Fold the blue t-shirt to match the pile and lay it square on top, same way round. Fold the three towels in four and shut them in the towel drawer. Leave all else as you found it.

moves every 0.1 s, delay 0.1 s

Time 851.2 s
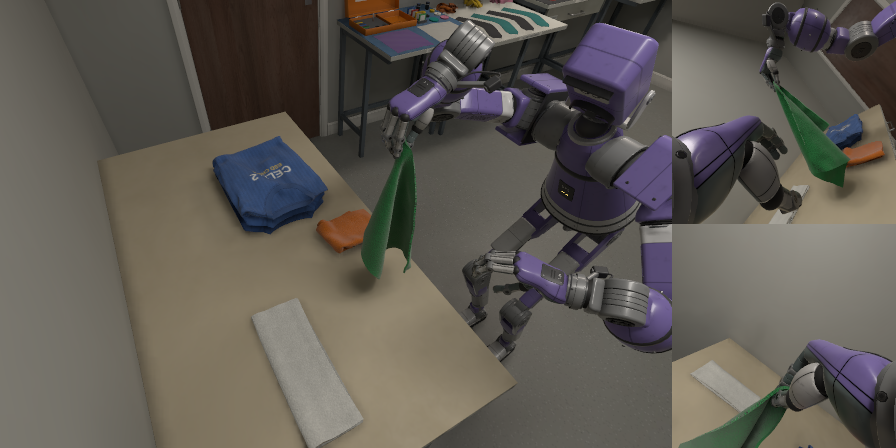C547 R531612405479597486419474447000t519537626i519553626m504548626r488547622e569625477 L580661365440574530566567467057t515489624i521417625m504418626r487417622e681686350

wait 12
L497501499502500499500
L493502498504499497500
L489502497506499496500
L486503497508498494500t500499500i500501500r500501500
L483504497511498493500
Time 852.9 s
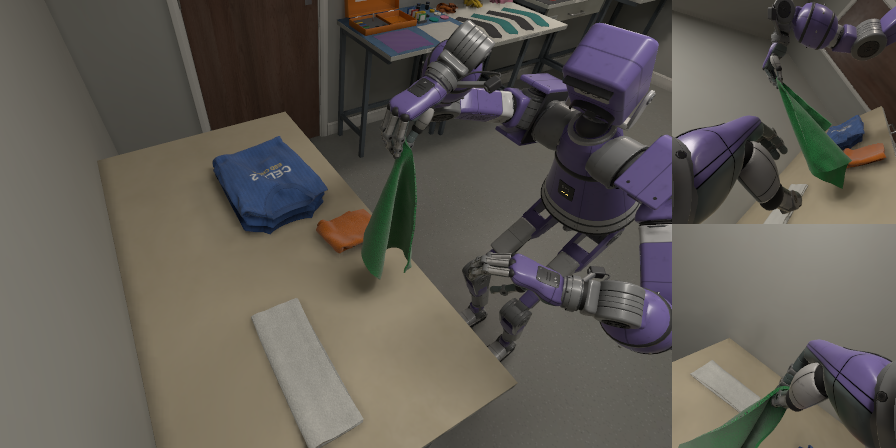C547 R531612405479597486419474447000t519537626i519553626m504548626r488547622e569625477 L578662364442575533569566470057t515489624i521417625m504418626r487417622e678686350

L480506497513498491500
L479506497514498491500
L479506498514497491500t500499500i500501500m500501500
L480507499514497491500
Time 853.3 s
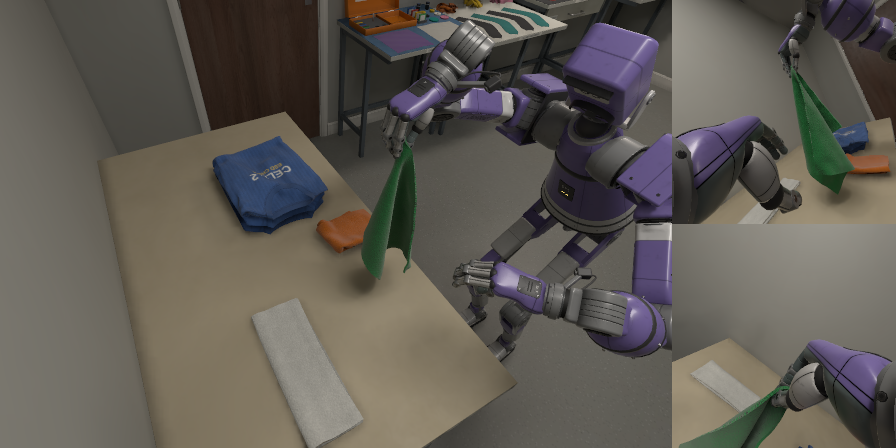C547 R531612405479597486419474447000t519537626i519553626m504548626r488547622e569625477 L571663363449575543576562482056t515489624i521418625m504418626r487417622e671684351

L481507501514497491500r500501500
L482508502514498491500
L483508503513498491500t500499500i500501500m500501500
L484508503513497490500
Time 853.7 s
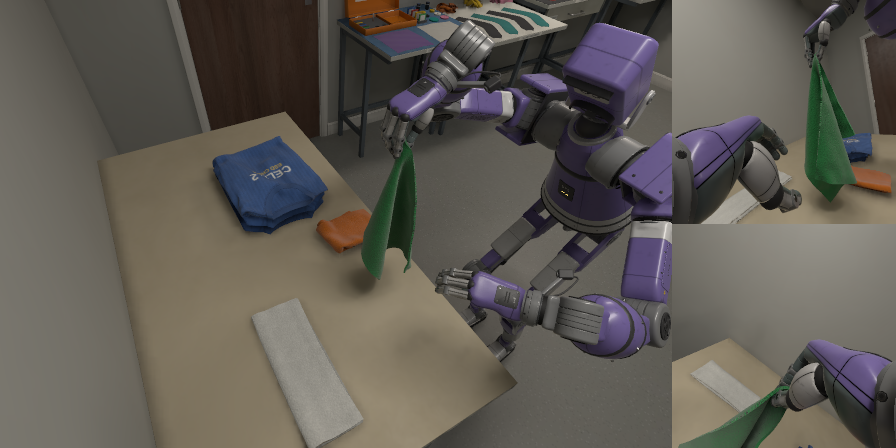C547 R531612405479597486419474447000t519537626i519553626m504548626r488547622e569625477 L563666364458570558585553498054t515488624i521419625m504418626r487418622e663683353

L486508504513497490500r500501500
L488508506514497491500
L489509507514498491500t500499500m500501500
L490509509514498491500
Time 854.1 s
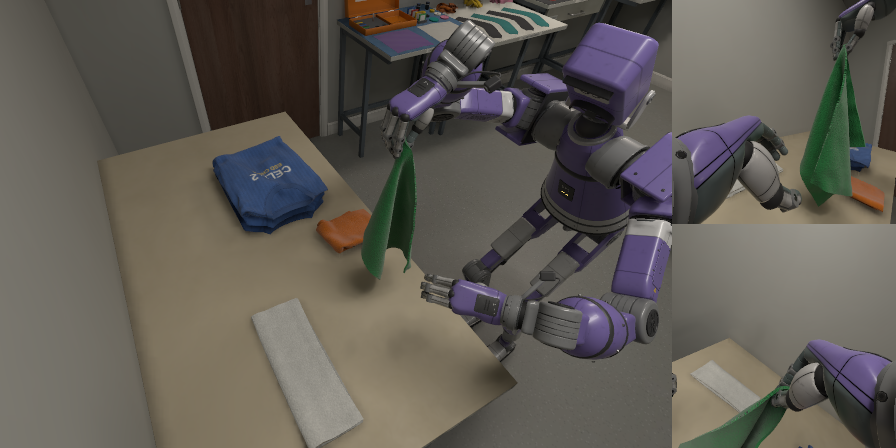C547 R531612405479597486419474447000t519537626i519553626m504548626r488547622e569625477 L557669366466563570591539510053t515487624i521419625m504419626r487419622e658683355

L492509510513497491500r500501500
L493510511513497491500
L493510512514498491500
L492510513514498491500i500501500
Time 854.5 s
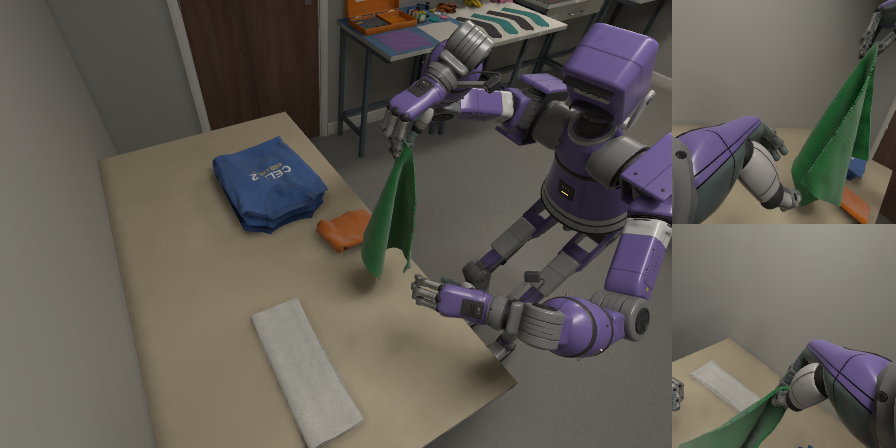C547 R531612405479597486419474447000t519537626i519553626m504548626r488547622e569625477 L553673371471553580595524519052t515487624i521419625m504420626r488419622e655684357

L491510513513498491500
L492510512512498492500
L494508511510498493500t500499500m500501500
L495506509507498495500
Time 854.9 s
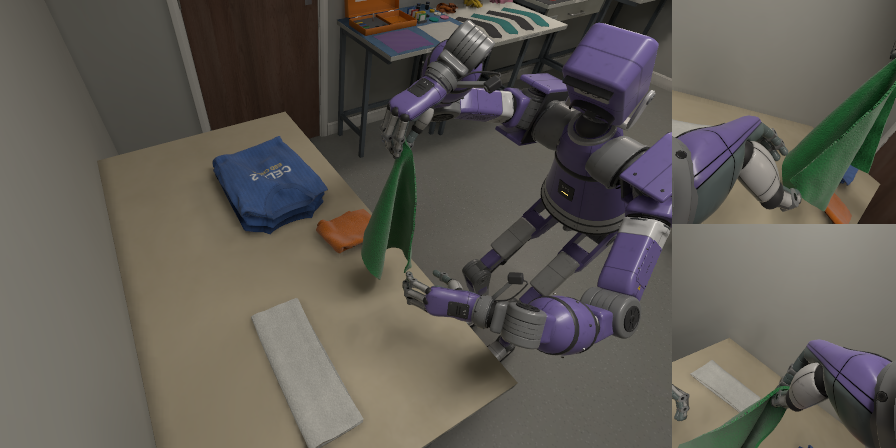C547 R531612405479597486419474447000t519537626i519553626m504548626r488547622e569625477 L550677376474540588597508525051t515486624i521420626m504420626r488420622e653686360

L497504506505499496500
L498503503
hold
L500500500
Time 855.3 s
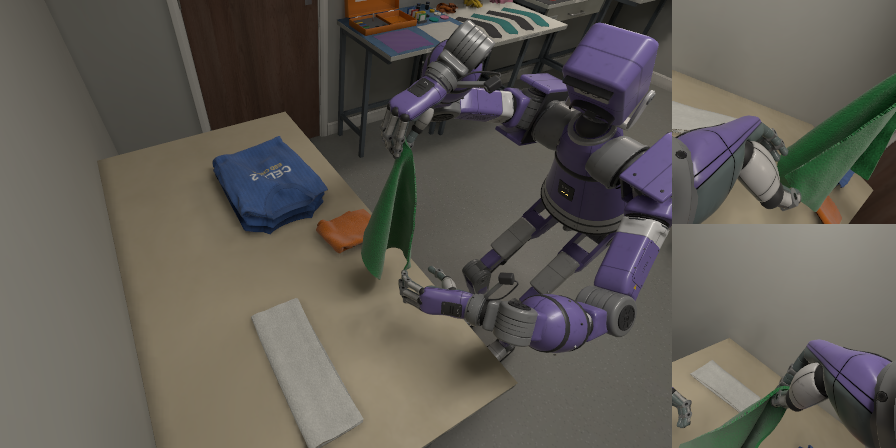C547 R531612405479597486419474447000t519537626i519553626m504548625r488547622e569625477 L549678379475534591596500526050t515486624i521420626m504421626r488420622e652688361

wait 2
L499501502
L498502505i500501500r500501500
L497504510
L496505513m500501500
